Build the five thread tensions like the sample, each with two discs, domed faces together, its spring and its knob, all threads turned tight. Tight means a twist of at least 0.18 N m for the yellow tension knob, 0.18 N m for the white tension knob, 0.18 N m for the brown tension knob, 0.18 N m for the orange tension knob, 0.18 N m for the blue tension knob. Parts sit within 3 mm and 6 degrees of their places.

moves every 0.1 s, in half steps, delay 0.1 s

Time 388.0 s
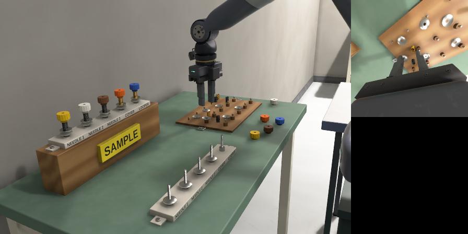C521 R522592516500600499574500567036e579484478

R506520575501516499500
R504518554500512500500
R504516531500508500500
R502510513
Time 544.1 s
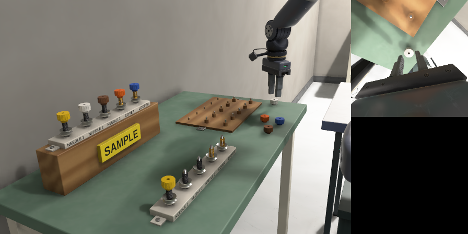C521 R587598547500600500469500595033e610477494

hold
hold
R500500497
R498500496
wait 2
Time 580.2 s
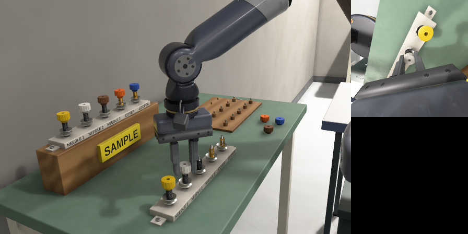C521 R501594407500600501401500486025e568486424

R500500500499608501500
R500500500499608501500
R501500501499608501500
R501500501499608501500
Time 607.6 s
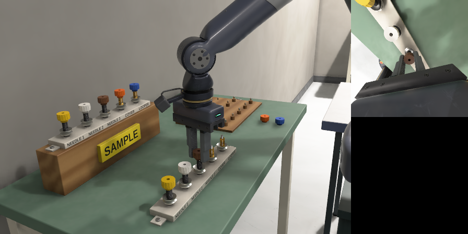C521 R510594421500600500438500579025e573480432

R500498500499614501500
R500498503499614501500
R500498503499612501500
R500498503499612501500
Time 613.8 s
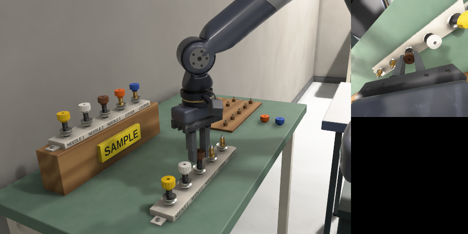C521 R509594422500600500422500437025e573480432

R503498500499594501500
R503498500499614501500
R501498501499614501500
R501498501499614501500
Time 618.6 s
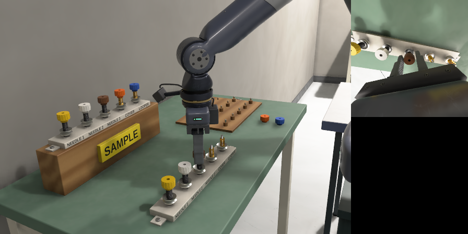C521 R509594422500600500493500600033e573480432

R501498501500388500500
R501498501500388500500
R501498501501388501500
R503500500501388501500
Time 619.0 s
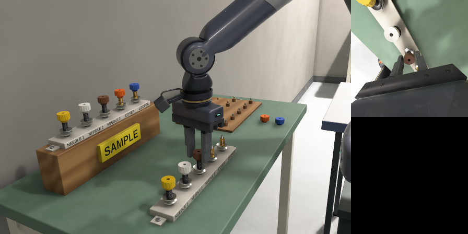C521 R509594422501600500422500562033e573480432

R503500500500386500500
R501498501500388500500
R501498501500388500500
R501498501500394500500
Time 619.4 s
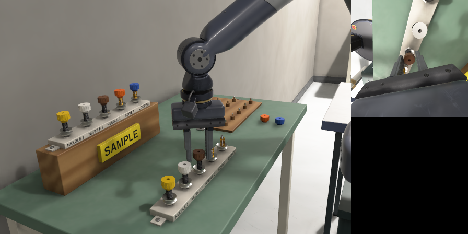C521 R509594421500600500401500484033e573480432

R501498501500436500500
R501498501500476500500
hold
R503498500501500501486
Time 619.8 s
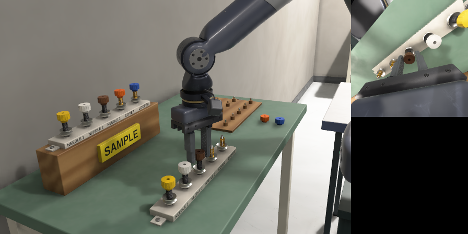C521 R509594422500600500422500438033e573480432

hold
hold
R501498501
hold
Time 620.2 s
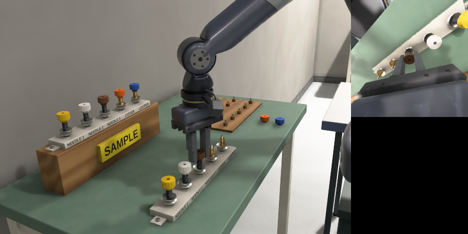C521 R510594421500600501422500438025e573480432

R501498501500502500493
R501498501500502500504
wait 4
R501498501499544501500
R501498501499588501500
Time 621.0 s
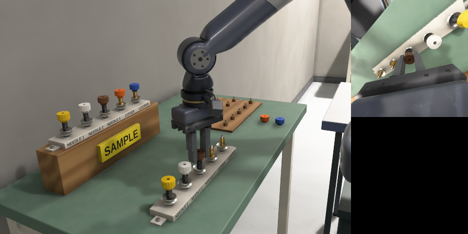C521 R510594421500600501421500438025e573480432

R501498501499608501500
R501498501499608501500
R501498501499608501500
R501498501499608501500
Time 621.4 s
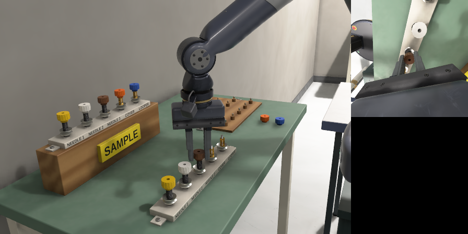C521 R510594421500600501400500506025e573480432

R501500501499608501500
R501500501499610501500
R501500501499610501500
R501498501499608501500
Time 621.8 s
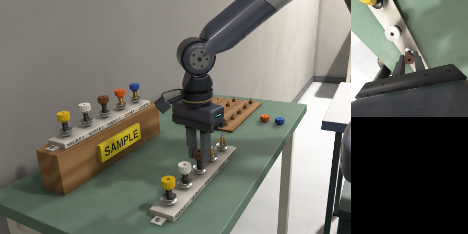C521 R510594421501600500435500576025e573480432

R501498501499608501500
R501498501499608501500
R501498501499608501500
R500498503499608501500
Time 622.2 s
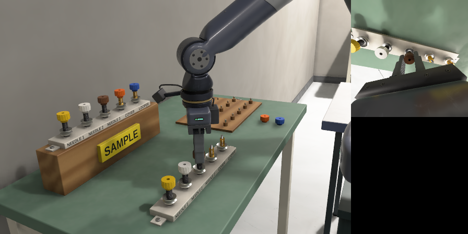C521 R510594421501600500510500600025e573480432

R500498503499608501500
R500498503499610501500
R500498503499610501500
R500498503500608503500
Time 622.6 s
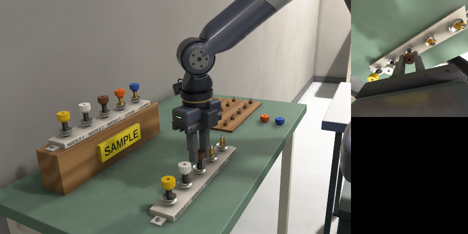C521 R510594421501600500579500562025e573480432

R500498503501608501500
R500498503500608500500
R500498503499608501500
R501500501499612501500
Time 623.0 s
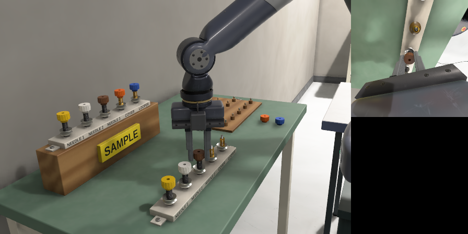C521 R510594421501600500599499487025e573480432

R501500501500612500500
R500500500500604500490
R500498500501566501500
hold
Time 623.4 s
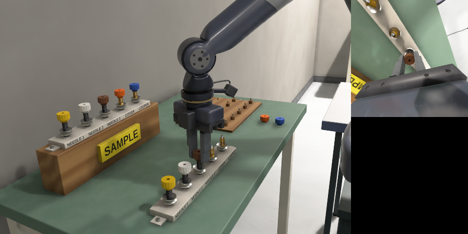C521 R510594421500600500560500420026e573480432

hold
R500498503500502500500
R500498503500502500504
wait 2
R501498501499504501500
R501498501499508501500
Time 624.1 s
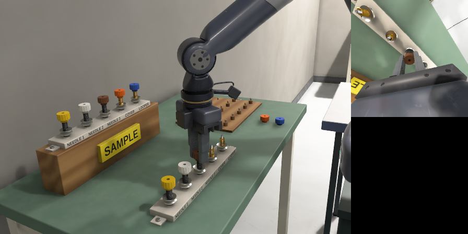C521 R510594421500600500552500415025e573480432

R501498501500508500500
hold
hold
R499498501500502500510
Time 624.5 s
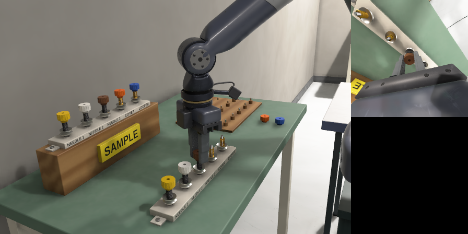C521 R510594421500600500549500413026e573480432

R499498501500502500508
hold
hold
hold
hold
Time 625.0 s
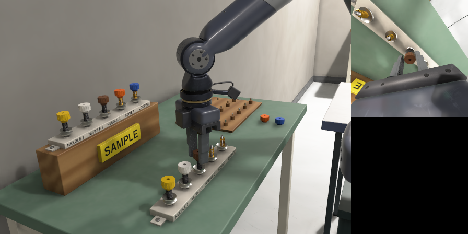C521 R509594422500600500548500412033e573480432

R504482501
R504460501500494500500
R507436507500468500500
R513424515500442500500
R529426539500428500500
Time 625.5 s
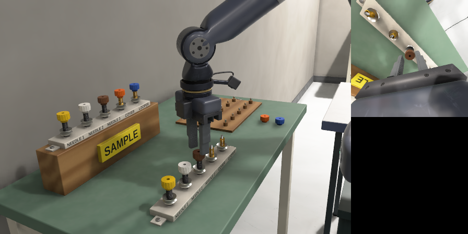C521 R510587422500600500556500417033e577477433

R545444563500426500500
R557474579500426500500
R560502585500428500500
R563518588501426499500
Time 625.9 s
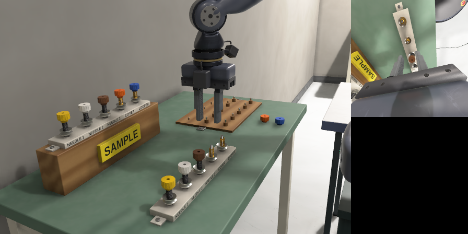C521 R518575434500600500591500458033e588468438

R563522588501426499500
R563524588500426500500
R561524586500426500500
R563524588503426500500
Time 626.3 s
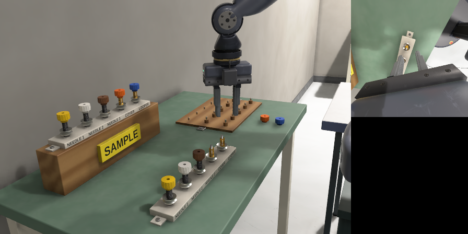C521 R531580452500600499599500512033e595465446

R563524588503426500500
R561522586501426499500
R563522588501424499500
R561524586500426500500
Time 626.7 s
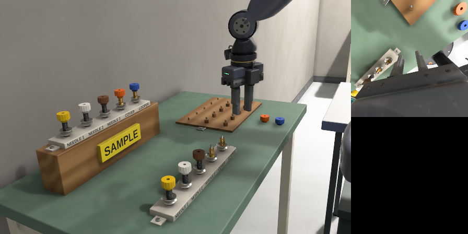C521 R544585471500600500579500562033e599464453

R561524586500426500500
R560524588503426500500
R561524586503426500500
R556526578501426499500
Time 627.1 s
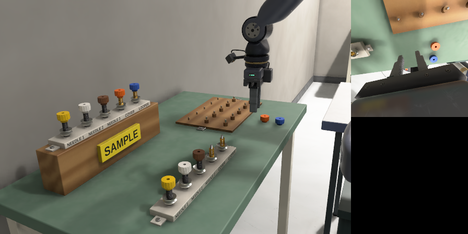C521 R557590490500600499534501594033e601465462

R548528568501428499500
R532524547503444500500
R520520528501462499500
R509512511501480499500
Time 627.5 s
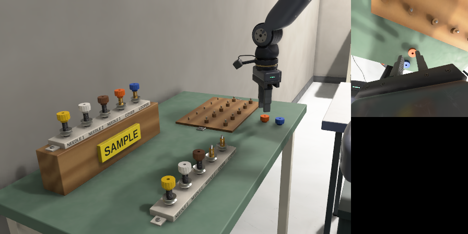C521 R567596504500600500486500599033e602467471

hold
hold
hold
hold
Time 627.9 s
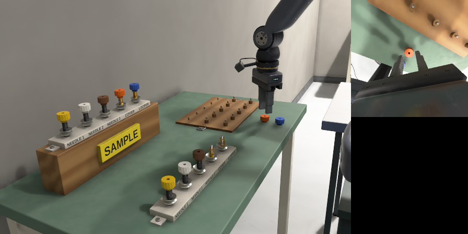C521 R568598506500600500477500597033e602468473

hold
R500500500
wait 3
R501530499
R500558497
R500550497
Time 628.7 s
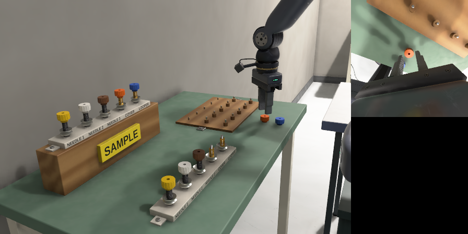C521 R568600506500600500477500597033e600469474

R500522500
R501506501
R501502501
hold
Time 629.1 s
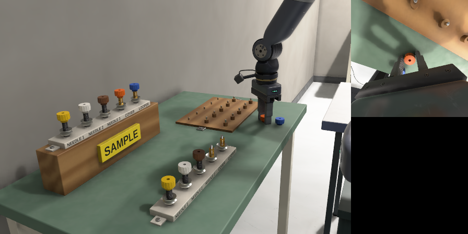C521 R568607505500600500477500597034e596473478

hold
R501502501500500500485
hold
hold
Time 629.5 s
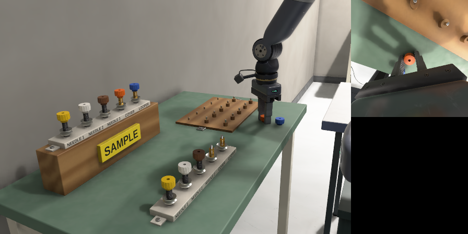C521 R568607506500600500477500597026e596473478

R501502499
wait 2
R501494499
R500484494500494500500
R482470475500464500500
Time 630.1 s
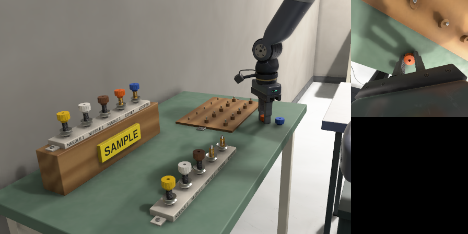C521 R568606506500600500477500597026e596473478

R465464450500432500500
R450466430500416500500
R444472419500414500500
R442476416500412500500
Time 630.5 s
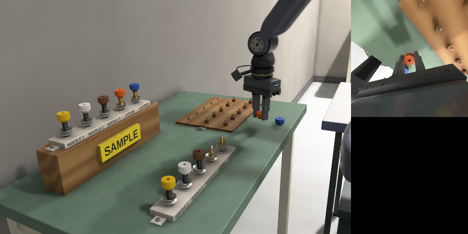C521 R561600496501600500439500579026e597469469

R440478415499412501500
R440478415499412501500
R440480415499412501500
R440480415499414501500
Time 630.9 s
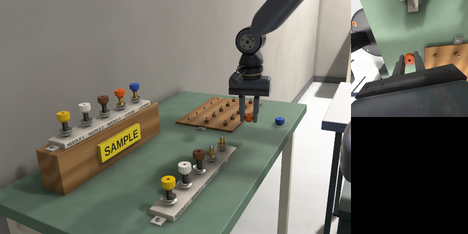C521 R548595478500600501403500526026e594467458

R440478415500412500500
R440478415500412500500
R440480418499414499500
R440480418497414500500
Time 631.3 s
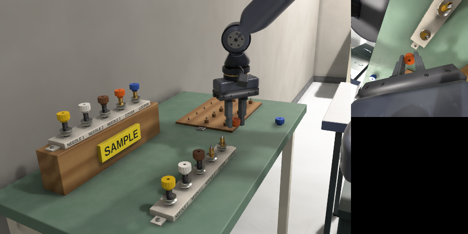C521 R535590459500600501408501461026e590468449

R442484419499414501500
R446492423499412501500
R455502435500416500500
R471514458500434500500
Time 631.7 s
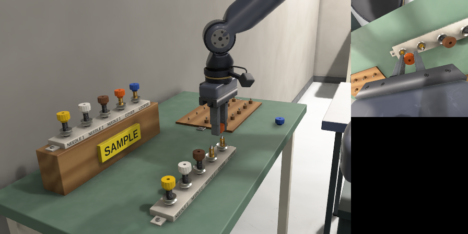C521 R522588442500600500450500413026e584471441

R485520478499458501500
R496514493499480501500
hold
hold
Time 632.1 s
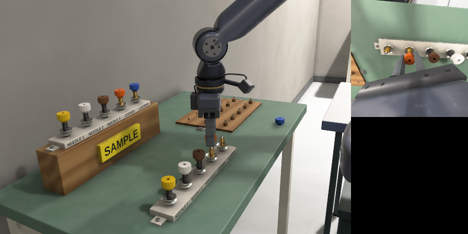C521 R518591435500600500484500401026e580474439

R503498503500500500500
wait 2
R503502500
R503504500
R503510500
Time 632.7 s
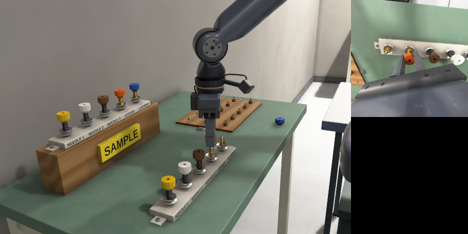C521 R518591435500600500484500401026e580474439

R501514501
R501510501
hold
hold
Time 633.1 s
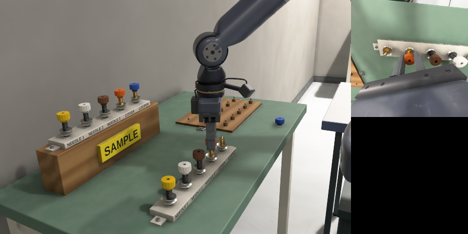C521 R518593436500600501484501401025e578475438

R501502501499546501500
R501502501499592501500
R501502501499610501500
R501502501499614501500
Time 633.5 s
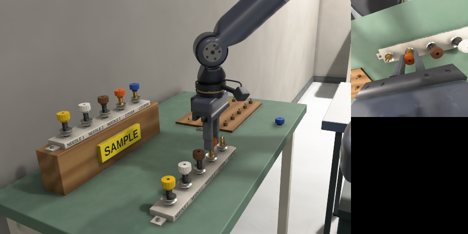C521 R518593435500600500444500417025e578475438

R501502501499614501500
R501502501499614501500
R501502501500614500500
R503502503500616500500
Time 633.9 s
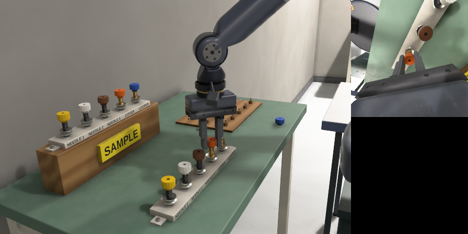C521 R518593435500600500401500486025e578475438

R503502503499614501500
R503502503500614500500
R503502503500614500500
R504502501500614500500
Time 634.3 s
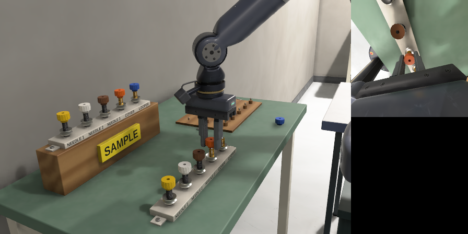C521 R518593435500600500423500564025e578475439

R504502501500614500500
R504502501500614500500
R504500501500614500500
R504500501500614500500
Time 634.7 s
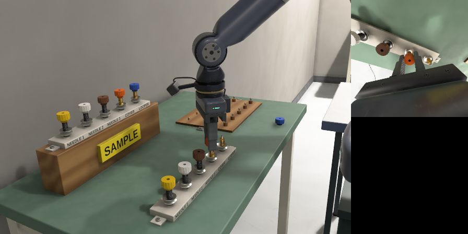C521 R518593436500600500496500600025e578475439

R504500501500614500500
R506500500499614501500
R506500500499614501500
R504500498499614501500
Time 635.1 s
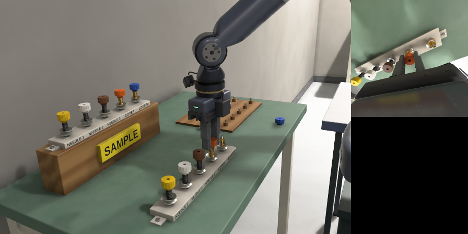C521 R518593436500600500572500570025e578475439

R504500498499614501500
R504500498499614501500
R504500498499614501500
R503500500499614501500
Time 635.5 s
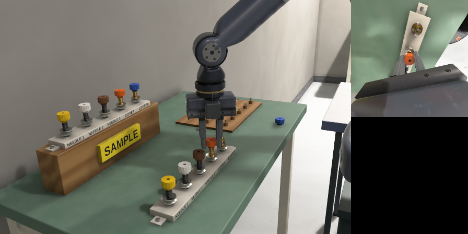C521 R518593436500600500600500493025e578475439

R501500499499612501500
R501500499499612501500
R501500499499614501500
R501500499499606501500
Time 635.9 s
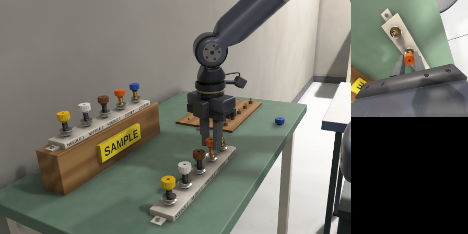C521 R518593436500600500562500422025e578475439

R501500499499568501500
hold
hold
hold
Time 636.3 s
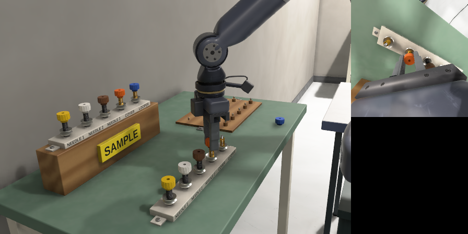C521 R518593436500600500526500403025e578475439

R500500500500500500510
R500500500500500500508
hold
hold
R504498501499474501500
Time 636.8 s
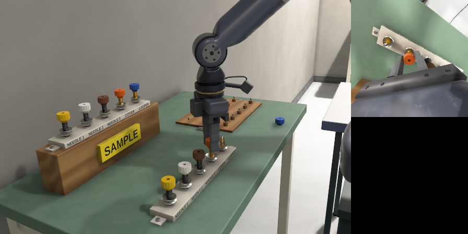C521 R518594435501600500525500403033e578475438

R503498500499430501500
R501498501500400500500
R501498501501388501500
R501498501500386500500
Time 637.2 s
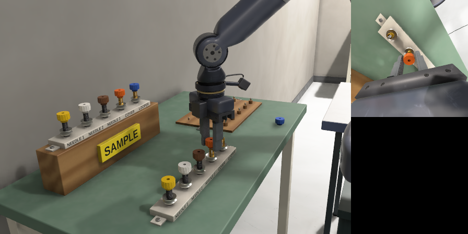C521 R518594435500600500564500423033e578475439

R501498501500386500500
R501498501500388500500
R503498500500388500500
R501498501500388500500
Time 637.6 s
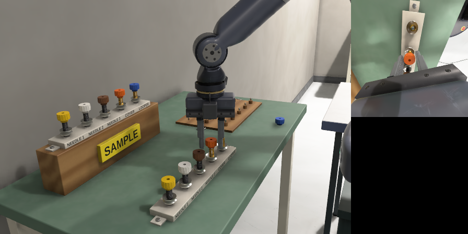C521 R518594436500600500600500497033e578475439

R501498501500388500500
R501498501500388500500
R503498500500388500500
R501500501500388500500
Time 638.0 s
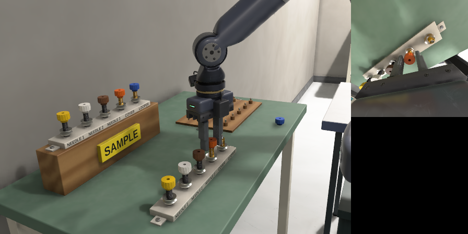C521 R518593435500600500570500572033e578475439

R501500501500386500500
R501498501501386501500
R503498503501388501500
R504498501500388500500
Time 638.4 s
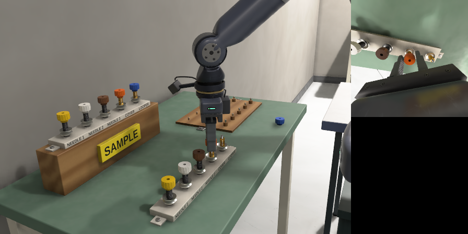C521 R518593436500600500493500600033e578475439

R501498501500388500500
R501498501500388500500
R501498501500388500500
R501498501500388500500
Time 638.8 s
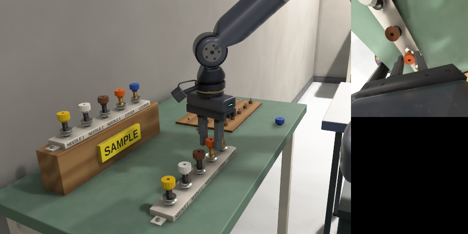C521 R518593436500600500421500562033e578475439

R501498501501386501500
R501498501501386501500
R503498500500388500500
R503498500500412500500
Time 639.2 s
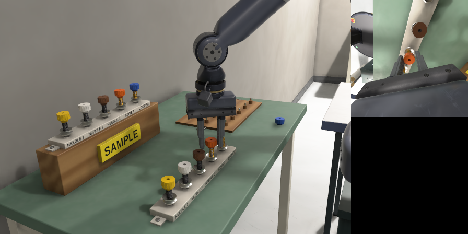C521 R518593436500600500401500483033e578475439

R501500501500458500500
hold
R501498501500498500500
R503498500500500500486
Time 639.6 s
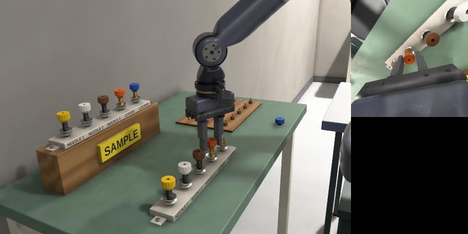C521 R518593436500600500416500446033e578475439

hold
hold
hold
hold
